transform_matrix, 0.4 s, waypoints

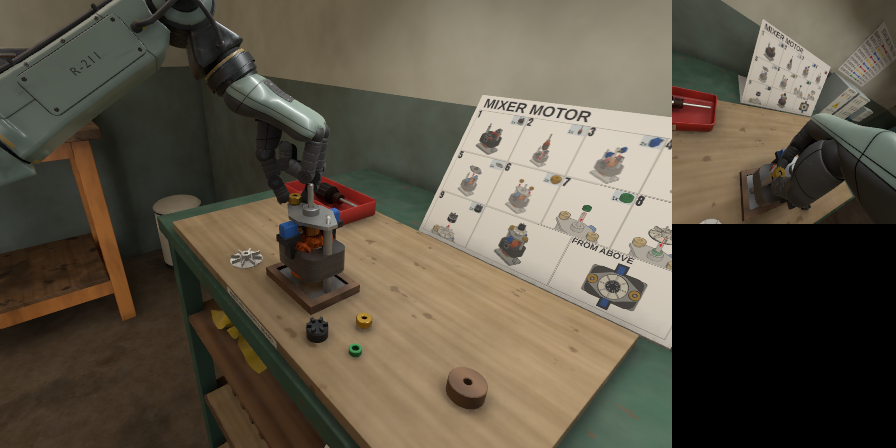R 620 156 156, 0 0 -100, 95 -32 0, 5, tips 19 39 148, 22 72 151, 8 53 76, -13 51 68. Camera 524 -346 350, 27 86 -43, 96 -29 2
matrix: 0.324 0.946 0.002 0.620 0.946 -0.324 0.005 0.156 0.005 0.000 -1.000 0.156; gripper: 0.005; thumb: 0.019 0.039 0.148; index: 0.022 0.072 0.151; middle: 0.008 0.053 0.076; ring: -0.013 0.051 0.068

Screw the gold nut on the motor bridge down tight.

matrix: 0.214 0.977 -0.003 0.620 0.977 -0.214 0.003 0.156 0.003 -0.004 -1.000 0.157; gripper: 0.007; thumb: 0.019 0.036 0.148; index: 0.022 0.073 0.151; middle: 0.008 0.053 0.077; ring: -0.013 0.050 0.068
